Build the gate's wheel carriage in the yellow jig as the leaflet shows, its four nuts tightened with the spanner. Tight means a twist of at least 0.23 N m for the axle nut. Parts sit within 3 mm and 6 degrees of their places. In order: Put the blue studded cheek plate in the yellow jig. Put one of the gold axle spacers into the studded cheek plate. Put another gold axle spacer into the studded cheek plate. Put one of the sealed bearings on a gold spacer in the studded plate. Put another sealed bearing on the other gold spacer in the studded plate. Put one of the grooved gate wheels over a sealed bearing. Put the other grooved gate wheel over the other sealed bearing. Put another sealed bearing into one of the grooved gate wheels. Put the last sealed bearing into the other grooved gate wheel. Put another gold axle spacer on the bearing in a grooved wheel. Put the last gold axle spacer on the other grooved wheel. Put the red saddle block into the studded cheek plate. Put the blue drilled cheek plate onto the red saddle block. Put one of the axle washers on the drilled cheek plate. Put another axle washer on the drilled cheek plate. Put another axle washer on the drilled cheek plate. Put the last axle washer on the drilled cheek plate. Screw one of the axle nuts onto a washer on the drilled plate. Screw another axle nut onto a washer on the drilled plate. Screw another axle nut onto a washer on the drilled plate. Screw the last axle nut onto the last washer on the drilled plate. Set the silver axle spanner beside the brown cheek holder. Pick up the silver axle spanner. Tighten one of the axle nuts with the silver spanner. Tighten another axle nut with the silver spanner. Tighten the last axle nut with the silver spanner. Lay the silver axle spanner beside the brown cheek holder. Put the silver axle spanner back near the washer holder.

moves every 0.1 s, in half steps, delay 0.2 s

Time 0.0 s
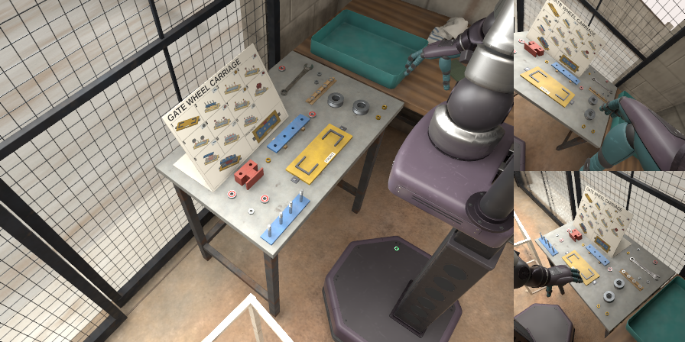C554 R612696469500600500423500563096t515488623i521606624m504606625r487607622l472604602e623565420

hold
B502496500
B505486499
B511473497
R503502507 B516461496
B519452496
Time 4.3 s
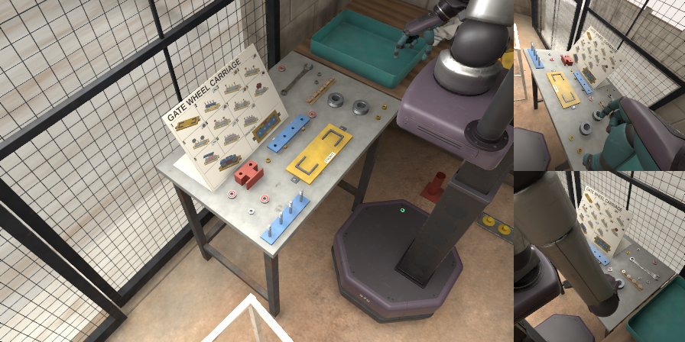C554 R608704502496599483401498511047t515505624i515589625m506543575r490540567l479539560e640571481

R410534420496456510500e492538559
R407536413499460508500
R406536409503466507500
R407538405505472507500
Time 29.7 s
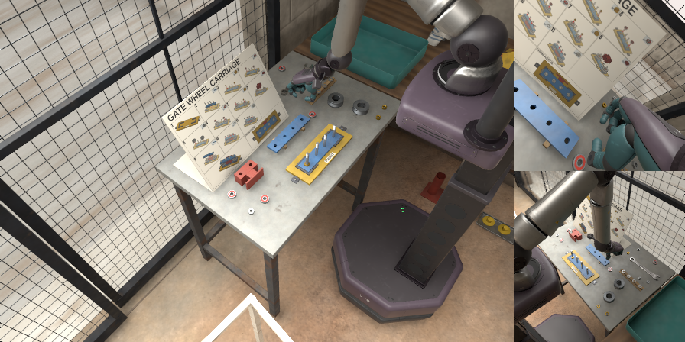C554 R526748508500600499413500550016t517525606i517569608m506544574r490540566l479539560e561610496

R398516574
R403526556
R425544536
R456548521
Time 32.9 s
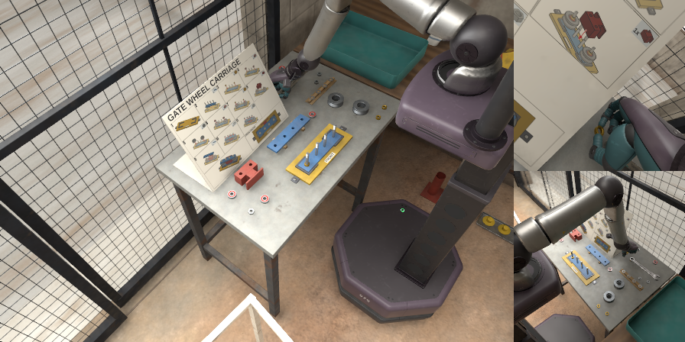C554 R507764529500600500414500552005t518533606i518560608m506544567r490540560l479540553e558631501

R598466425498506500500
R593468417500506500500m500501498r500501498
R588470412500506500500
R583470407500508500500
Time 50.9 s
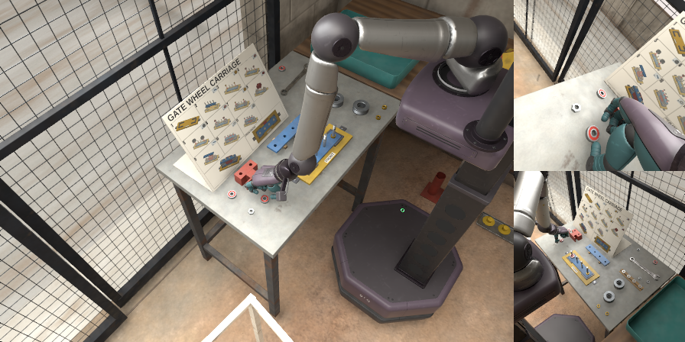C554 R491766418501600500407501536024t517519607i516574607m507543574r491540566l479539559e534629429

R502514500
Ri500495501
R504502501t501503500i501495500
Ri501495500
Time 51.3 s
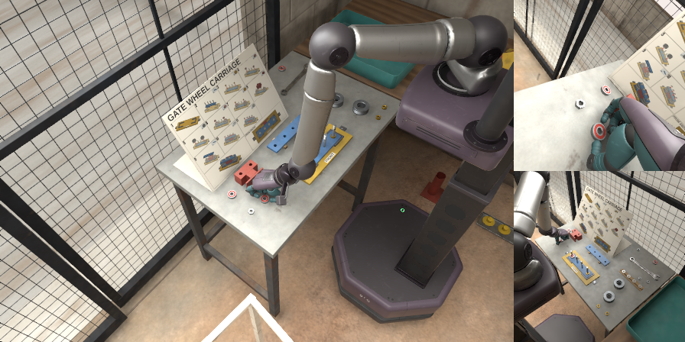C554 R491771418500600500407501536019t517523607i517571608m507543574r491540566l479539559e534634429

Rt501503500i501495500
Rt499500499i500498499
Rt500506497i501493496m500500498r499500498l500500498
Rt501512495i502488494m500500497r500500497
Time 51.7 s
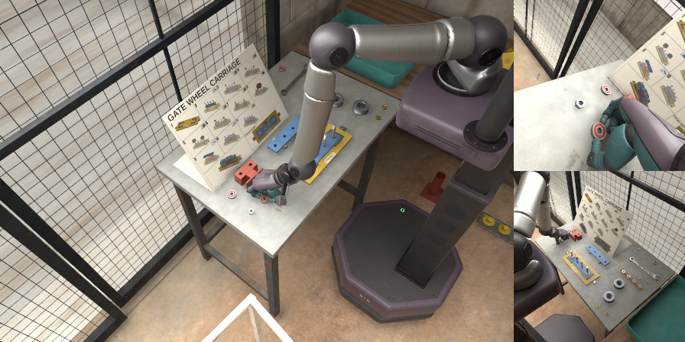C554 R491771418500600500407500536015t517525607i518566608m507543574r491540566l479539559e534634429

Rt501514495i502487494m500500497l501500497
Rt501515495i502485494m500500497r500500497
R502492500i503485493m500500497r500500497l501501498
R502484500m500500497l501501498
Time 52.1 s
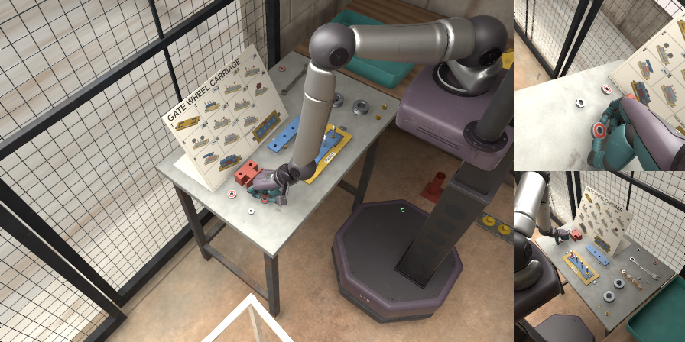C554 R491771418501600500407501536014t517526606i517566607m507543571r490540563l479539557e533634429

R502462500m500500497r500500497l500500498
R506440503t502515493m500500497l500500498
R512416510500502502500
R527406523500504500500m500500497r500501498l500501498
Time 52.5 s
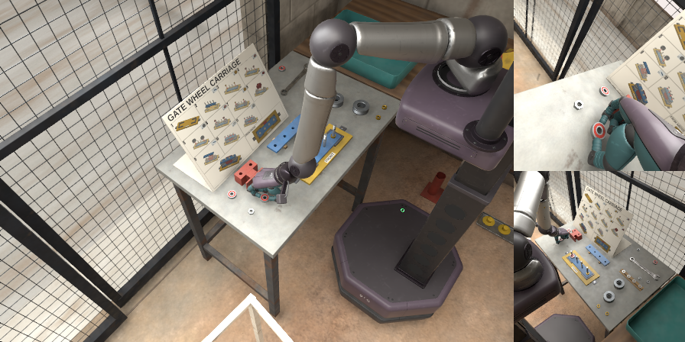C554 R491769418501600500407501536013t517526607i518566608m507544568r490540560l479540554e534632429

R546412542500508500500
R566430562500510500500e520428546
R584456577500512500500m500501499r499501499l500501499e514452559
R593476587500514500500e509472566
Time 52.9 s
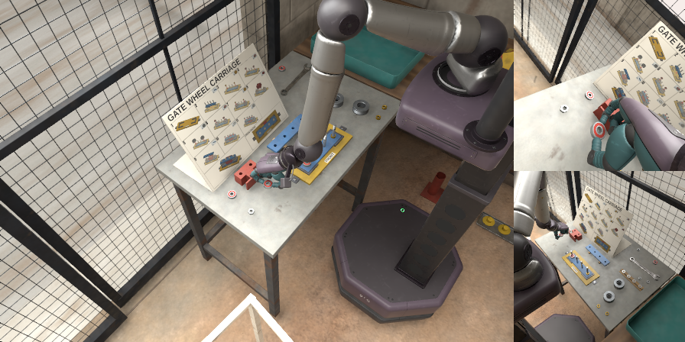C554 R496752422500600500408500539013t518526607i518566608m507544564r491541557l479541552e537617432

R598490590500516500500
R600494592500516500500r500501499
R601494595500516500500
R601494595500516500500
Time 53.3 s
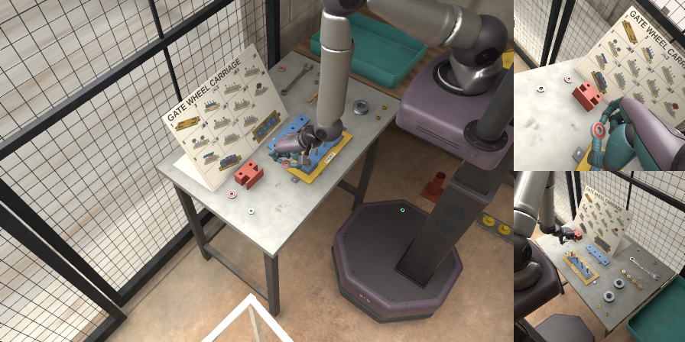C554 R511748437500600500411500546014t518526607i518566608m507544563r490542557l478542551e539610443

R602494593500516500500
R600496592500516500500
R600496592500516500500
R600496592500516500500
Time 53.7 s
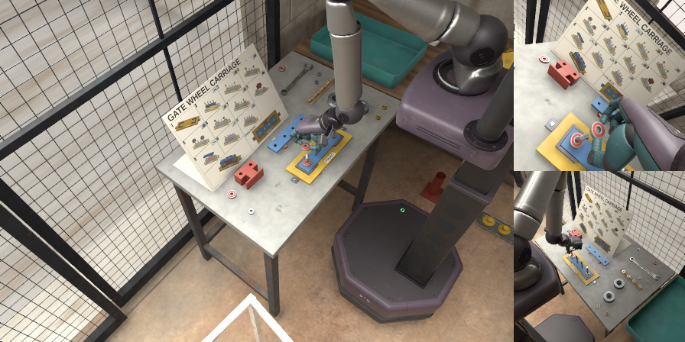C554 R528747454500600500416500554014t518527607i518566608m507544563r490542556l478542551e540610455

R597494588500514498500
R588496580500514498500
R570496563500510500500
R551498545500508500500
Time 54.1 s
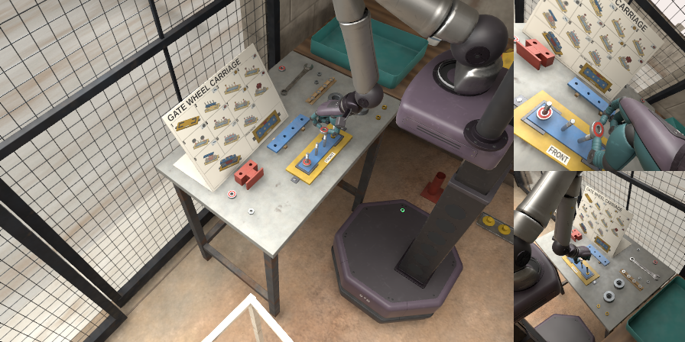C554 R543747468500600500421500561013t518527606i518566608m507544563r490542556l478542551e543612470

R530498525
hold
hold
Rt500511496i502486494r500501500
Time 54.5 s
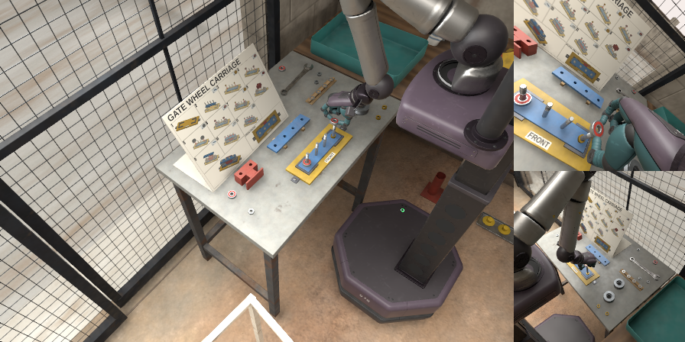C554 R552746477500600499424500565013t518527606i518566608m507544563r490542556l478542551e547614479

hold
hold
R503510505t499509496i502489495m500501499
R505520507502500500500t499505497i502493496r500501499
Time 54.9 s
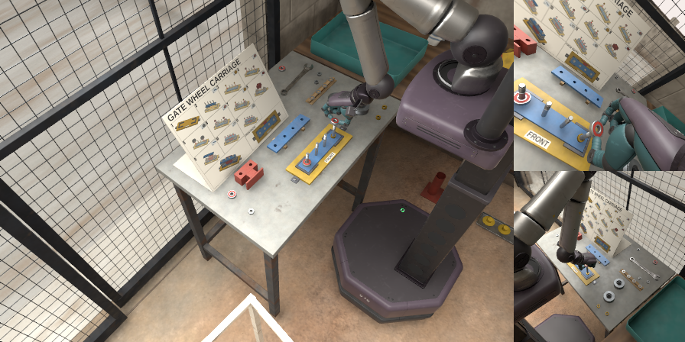C554 R553746477500600500424501565012t518527607i517565608m507544563r490543556l478542551e547614479

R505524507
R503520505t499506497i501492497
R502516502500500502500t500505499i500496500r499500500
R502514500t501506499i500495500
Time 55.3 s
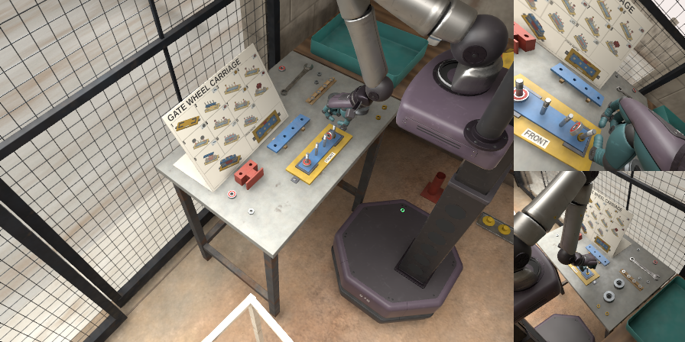C554 R553749478500600500424500565006t517531605i519559605m507545562r490544556l478542551e546617480

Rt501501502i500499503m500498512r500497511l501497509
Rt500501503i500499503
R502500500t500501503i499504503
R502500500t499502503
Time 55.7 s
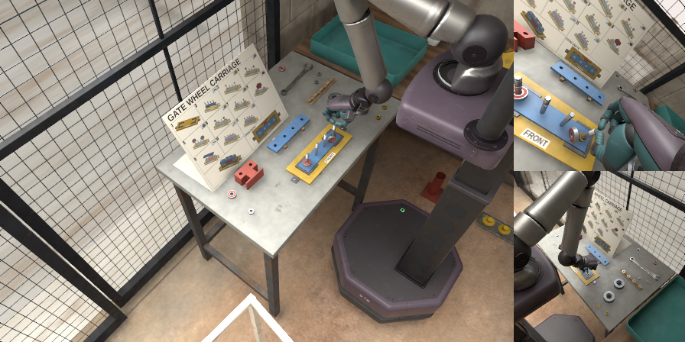C554 R553752478500600500424500565000t518537604i519554606m507543568r490541561l479539556e545621480

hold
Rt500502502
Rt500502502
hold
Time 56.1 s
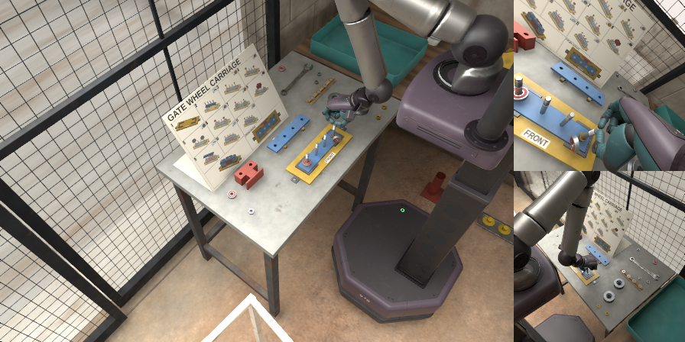C554 R553751478500600500424500565000t517540605i518558608m507543574r490541566l479539560e545620481

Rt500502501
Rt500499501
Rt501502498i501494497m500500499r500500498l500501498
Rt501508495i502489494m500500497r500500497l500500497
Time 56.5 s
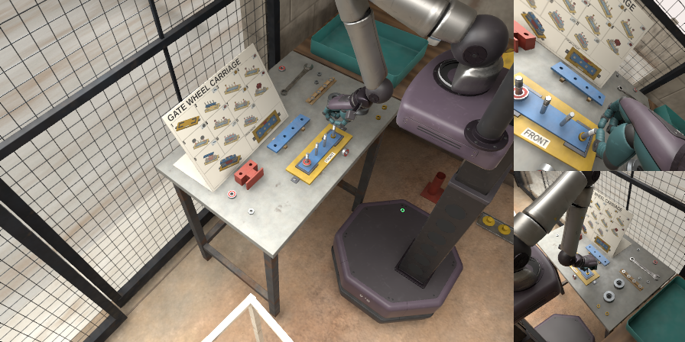C554 R553751478500600500424500565000t517542605i518558608m507543574r490541566l479539560e545620481

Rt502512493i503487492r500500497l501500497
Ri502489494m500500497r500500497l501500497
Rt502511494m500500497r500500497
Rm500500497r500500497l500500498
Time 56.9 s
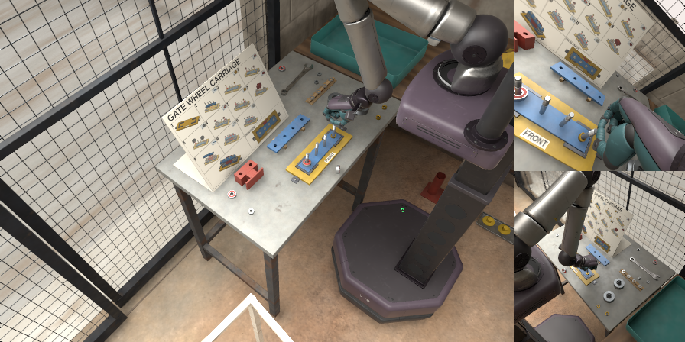C554 R553751478500600500424500565000t517543603i519554606m507544571r490541563l479539557e545620481

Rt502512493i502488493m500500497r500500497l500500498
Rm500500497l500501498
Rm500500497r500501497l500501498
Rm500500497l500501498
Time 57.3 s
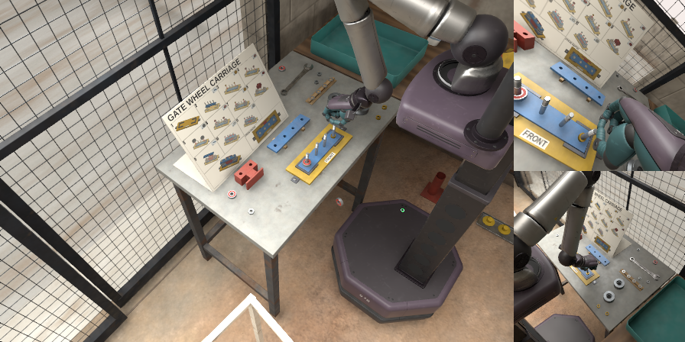C554 R553751479499600500424500565000t517544604i519554606m507544568r490540560l479539554e545620481

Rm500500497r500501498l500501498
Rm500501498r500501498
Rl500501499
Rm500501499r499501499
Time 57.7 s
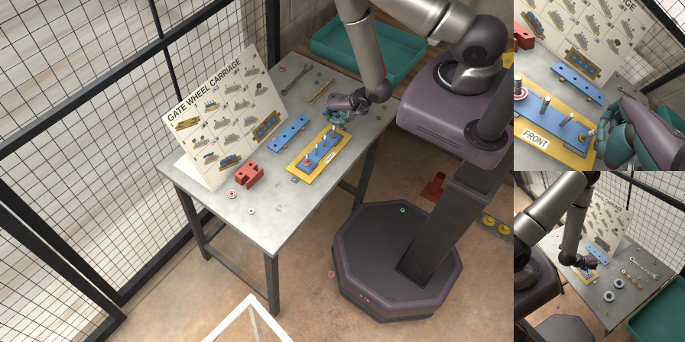C554 R553751478499600500424500565000t517544604i519554606m507544564r490542557l478541552e545620481

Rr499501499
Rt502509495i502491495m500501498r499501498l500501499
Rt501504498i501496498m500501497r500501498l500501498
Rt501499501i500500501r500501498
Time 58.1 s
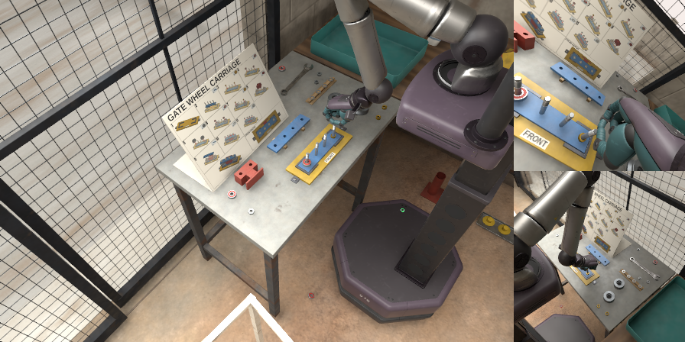C554 R553751478499600500424500565000t517544604i519554606m507545563r490543556l478542551e545620481

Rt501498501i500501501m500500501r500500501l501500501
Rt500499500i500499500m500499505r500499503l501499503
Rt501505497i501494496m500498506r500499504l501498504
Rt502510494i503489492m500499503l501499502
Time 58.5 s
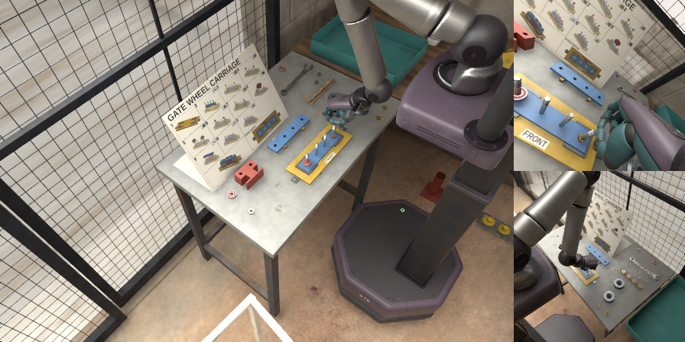C554 R553751479499600500424500565000t517543604i519555607m507546561r490543555l478542550e545620481

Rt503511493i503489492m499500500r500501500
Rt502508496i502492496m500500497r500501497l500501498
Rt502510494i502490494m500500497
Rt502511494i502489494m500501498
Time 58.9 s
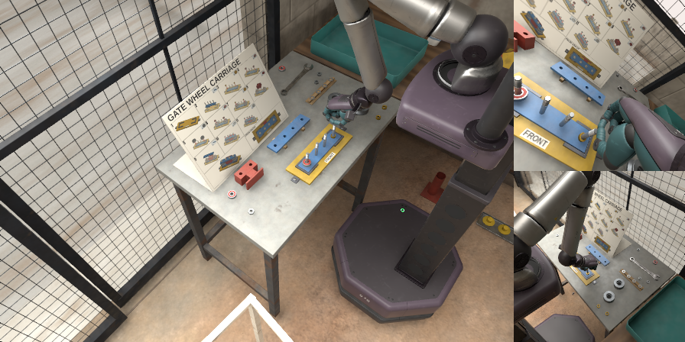C554 R553751478500600500424500565000t517544603i519554606m506544565r490543558l479541553e545620481

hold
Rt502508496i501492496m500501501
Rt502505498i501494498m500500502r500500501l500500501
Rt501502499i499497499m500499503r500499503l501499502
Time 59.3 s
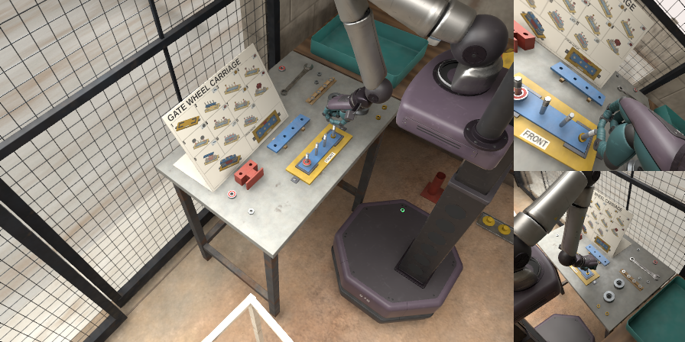C554 R553751478500600500424500565000t517544604i520554606m506545562r490543556l478542551e545620481

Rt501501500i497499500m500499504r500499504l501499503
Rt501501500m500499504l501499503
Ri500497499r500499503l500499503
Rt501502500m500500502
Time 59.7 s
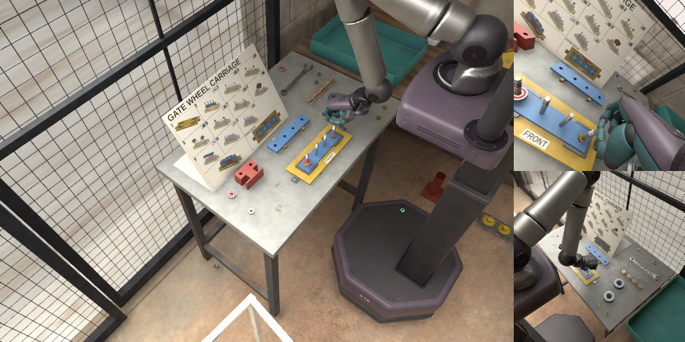C554 R553751478500600500424500565000t517544604i519554607m506544566r490542559l479541553e545620481

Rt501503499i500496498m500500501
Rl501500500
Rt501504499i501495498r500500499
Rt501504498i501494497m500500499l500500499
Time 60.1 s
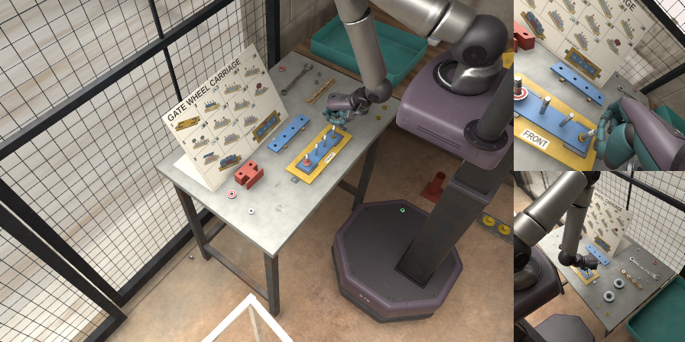C554 R553751478500600500424500565000t517544604i519554607m506544568r490541561l478540556e545620481

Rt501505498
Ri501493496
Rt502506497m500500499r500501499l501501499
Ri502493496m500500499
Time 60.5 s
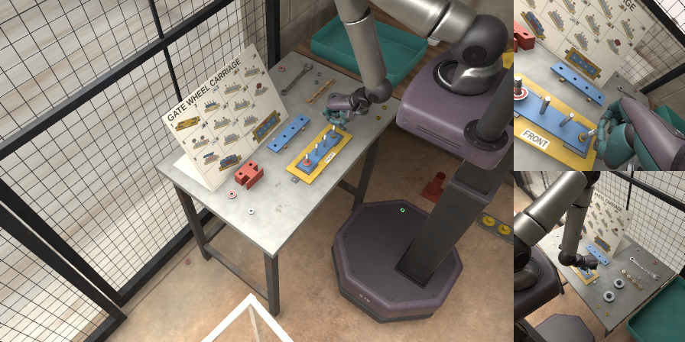C554 R553751478500600500424500565000t517544604i519554607m506544568r490541560l478540555e545620481

Rt502505497m500501498r500501498l500501498
R504494499t501503498i501496498m500500498
R502466498t501500499i500498499m500499501r500499501l501499501
R497440491t500490502i499506501m500499505r499500503l501499504
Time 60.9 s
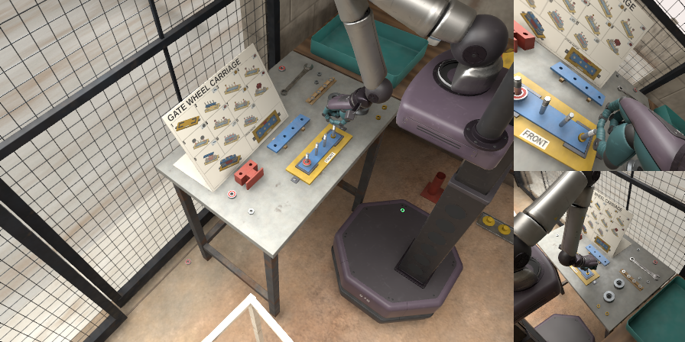C554 R553751478500600500424500565000t517544604i520554606m507544567r490542559l479541554e545620481

R479428468t499476503i498521502m500499508r500499506l500499504
R457436442t498477502i497521501m500500506
R439456417t499485500i497514500m500501504r500498504l500500502
R427474402r500500502l500500502
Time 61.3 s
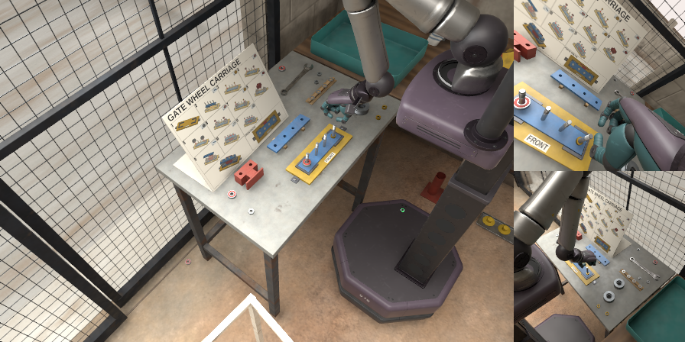C554 R551744477500600500424500565003t517534606i520561608m507543571r490541562l479540556e548611477

R424486398r500500501
R423488395
R423490395
R426488398500500500500i500499500l501499501
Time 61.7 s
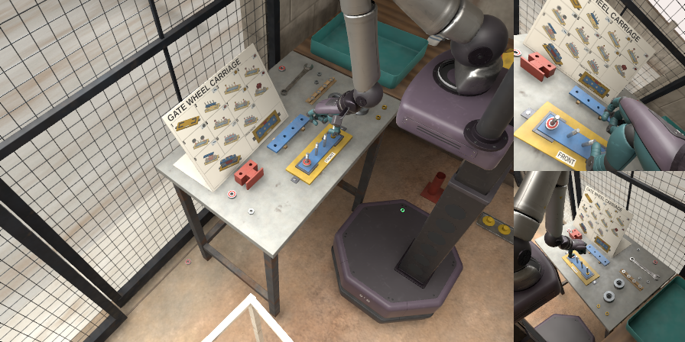C554 R538738459500600500424499565026t516519606i517575608m507544574r490540566l478540559e546602461

R435490408
R447492428
R469494456
hold
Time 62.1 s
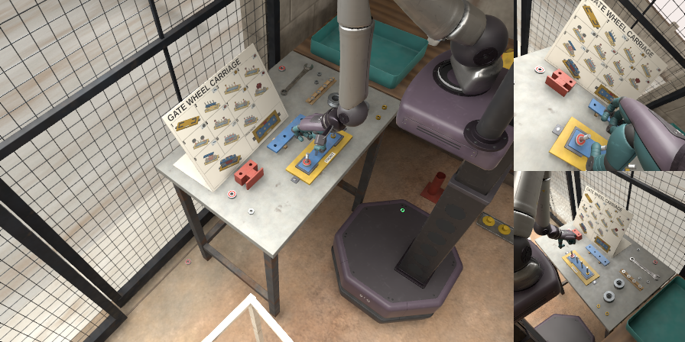C554 R527736444500600500424500565025t516519606i517575608m507544574r490540566l479539559e545599445

hold
hold
R507498495500484500500
R510498490500468500500
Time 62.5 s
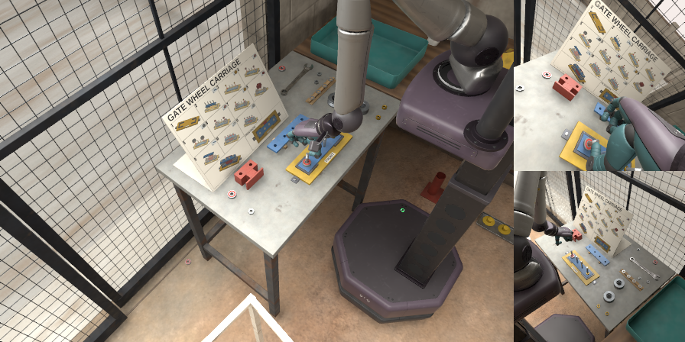C554 R522736438500600500424500565025t516519606i517574608m507544574r490540566l479539560e546598441

R513498486500456500500
R515498486500454500500
R515498484500452500500
R515498484498452500500
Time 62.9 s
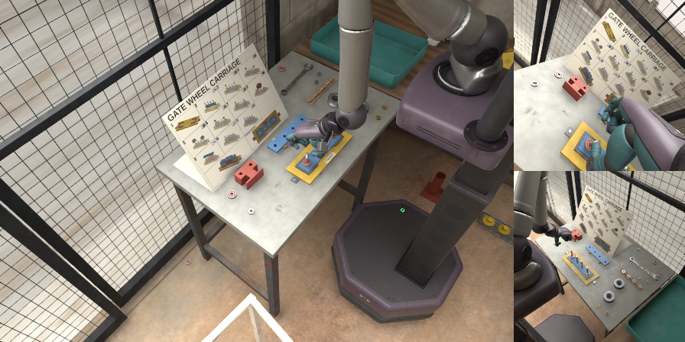C554 R523735437500600501414500551025t516519606i517574608m507544574r490540566l479539560e546598442

R515500482498450500500
R515500484498452500500
R515500484500452500500
R515498484500452502500
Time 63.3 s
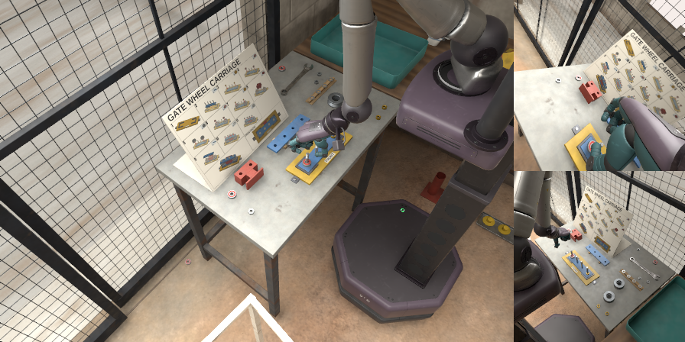C554 R525735434500600500404500527025t516519606i517574608m507544574r490540566l479539560e546598446

R515498484500452502500
R515498484498452500500
R515498484498452500500
R513498484498450500500
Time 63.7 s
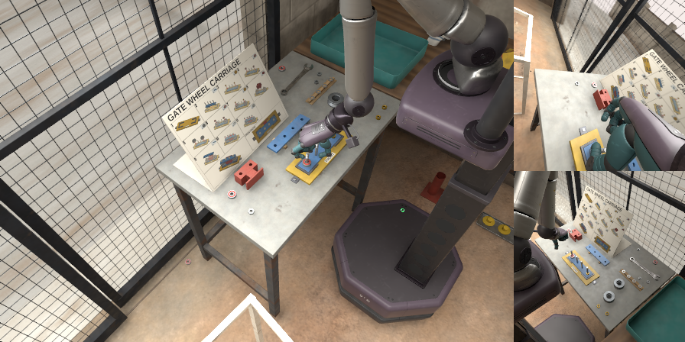C554 R528736431500600500400500495025t516519606i517574608m507544574r490540566l479539560e546598452

R513498484500450500500
R513498484500452500500
R515498484500452500500
R513498486498456502500
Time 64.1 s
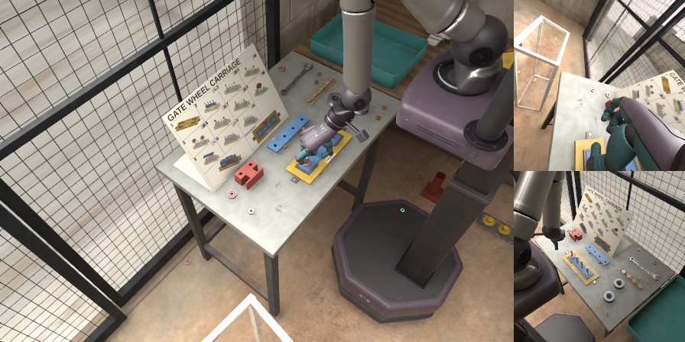C554 R529735428500600500406501466025t516519606i517574608m507544574r490540566l479539560e548598458

R510498491498468502500
R507498495
hold
hold
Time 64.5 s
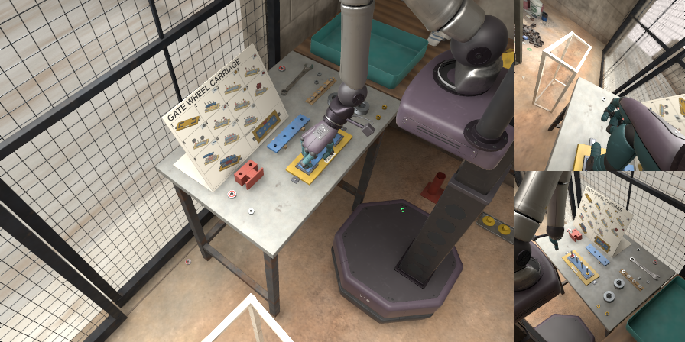C554 R531735426500600500417500445025t516519606i517574608m507544574r490540566l479539560e549598464

hold
hold
R506504477500508500500
R511512449500514500500
R518520416500522500500
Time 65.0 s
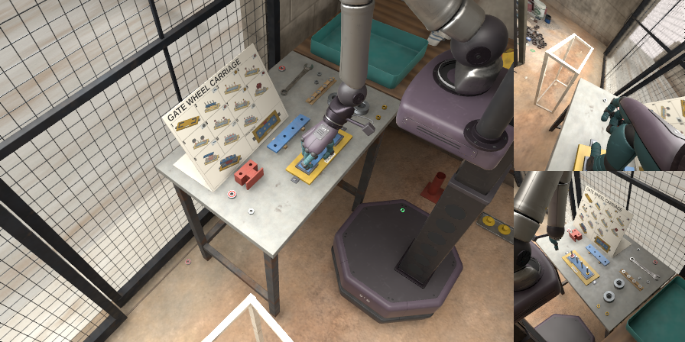C554 R531735426500600500417500444025t516519606i517574608m507544574r490540566l479539560e549598465

R522526398502528500500
R525528389502532500500
R526528385502534500500
R526528385502534500500
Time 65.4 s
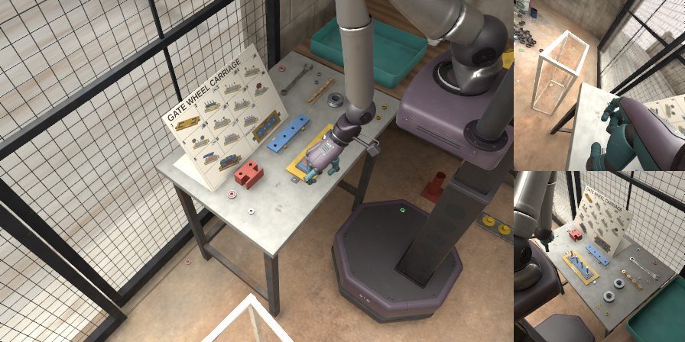C554 R534739411500600499410500456025t516519606i517574608m507544574r490540566l479539560e544602450

R526530385500534500500
R526530385500534500500
R526528387500534500500
R525524399502530500500
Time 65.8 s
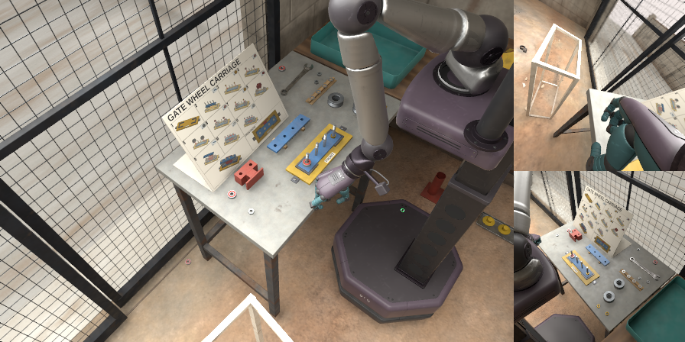C554 R537743394500600500404500472025t516519606i517574608m507544574r490540566l479539560e541609425

R522520417500524500500e514536427
R515512450500514500500
R508506477
R503502494500502500500
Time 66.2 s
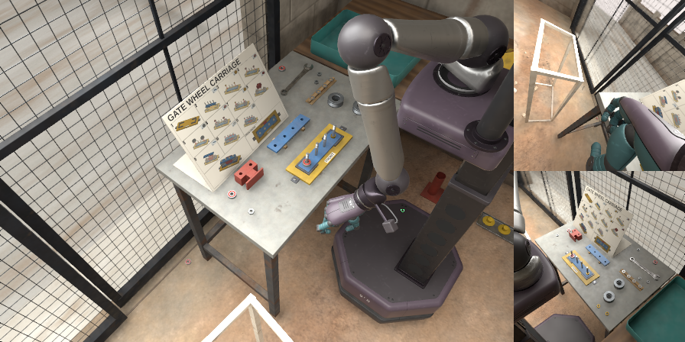C554 R541748376500600500401500490025t516519606i517574608m507544574r490540566l479539560e544616408

hold
hold
hold
Re508492487
Re526480464
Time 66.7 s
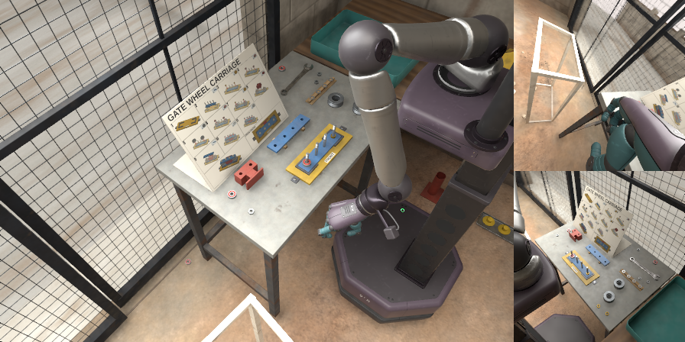C554 R542749373500600500400500493025t516519606i517574608m507544574r490540566l479539560e544618405

Re545472441
Re555470430
Re561472429
Re563476430
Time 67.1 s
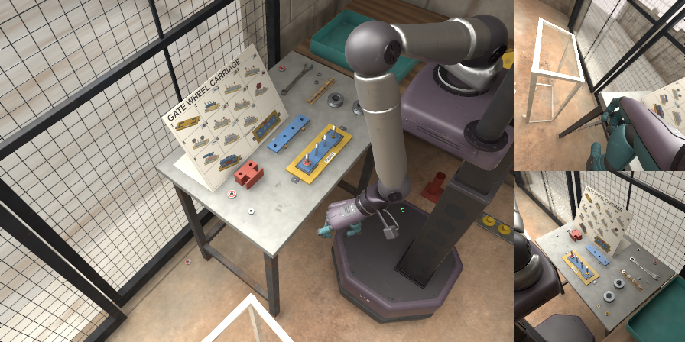C554 R542749373501600500400501493025t516519606i517574608m507544574r490540566l479539560e548615401

Re554482444
hold
hold
R500498502
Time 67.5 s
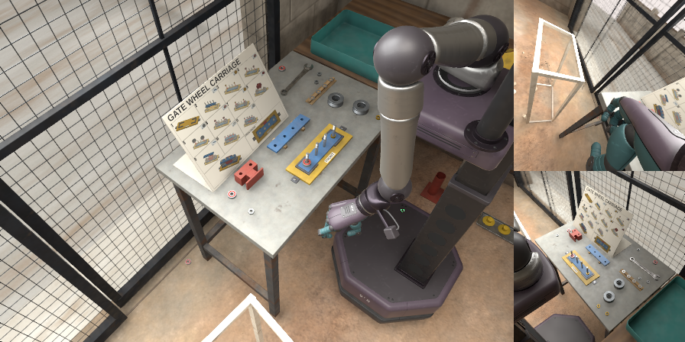C554 R542749372500600500400500493025t516519606i517574608m507544574r490540566l479539560e558611389

hold
hold
hold
R502502502
R502508502e501510496
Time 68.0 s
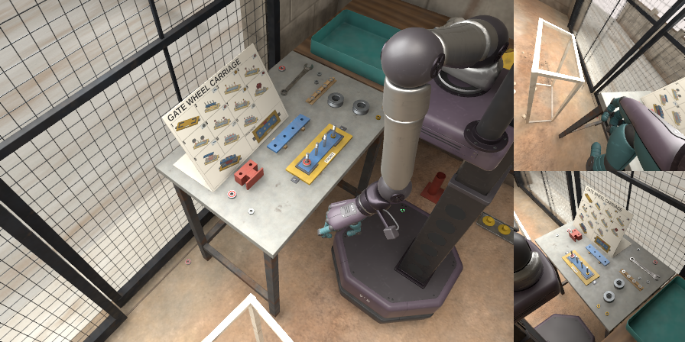C554 R542749373500600500400500493025t516519606i517574608m507544574r490540566l479539560e560611388

R502516502e503518496
R502524500e502526498
R502532500e502534500
R502540500e500542500
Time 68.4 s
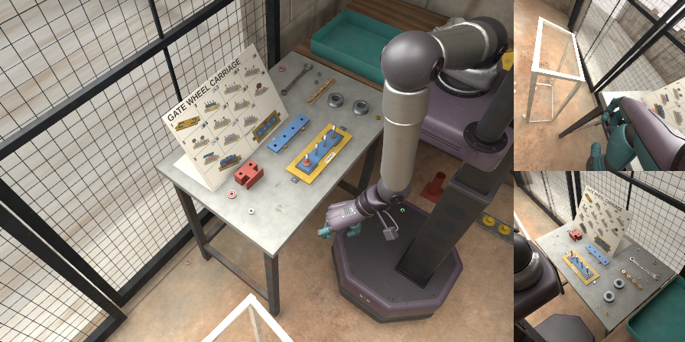C554 R542751373500600500400500493025t516519606i517574608m507544574r490540566l479539560e560612387

R502548502e500550500
R502554502e498556498
R502562502e496564497
R500562502e496564497
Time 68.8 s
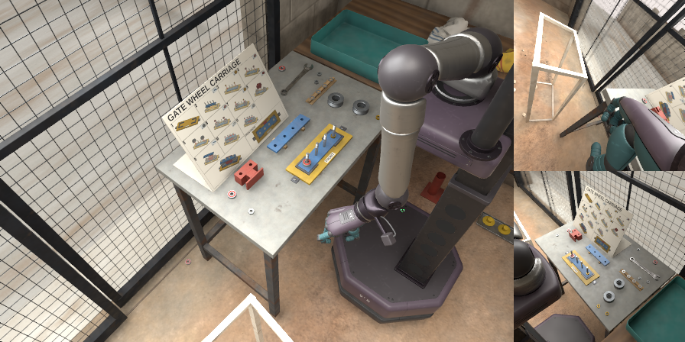C554 R542758373500600500400500493025t516519606i517574608m507544574r490540566l479539560e560619387

R502558502e498558498
R502550502e500552500
R502552500e500554498
R502548500e500550500
